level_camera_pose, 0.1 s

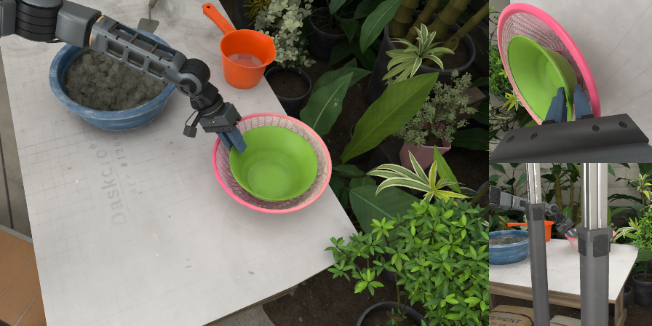R 65 874 626, 54 79 -29, -71 61 35, 19. Camera 1558, 8 83 55, 100 -10 0
R516719406554579471429561535019

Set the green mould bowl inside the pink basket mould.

R516719406553579471429561535024
